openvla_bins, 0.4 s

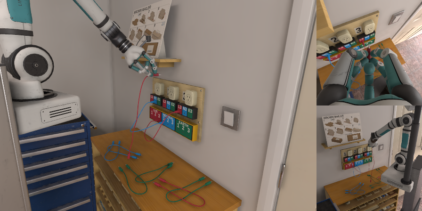R -31 -149 918, 69 67 28, -49 72 -49, 17, tips 0 -18 147, 17 -6 147, 4 9 144, 12 -17 94, -10 -1 144. Camera 593, 2 -97 -26

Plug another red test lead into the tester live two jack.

128 128 128 128 128 128 21 128 128 128 128 128 128 128 128 128 128 128 128 128 128 128
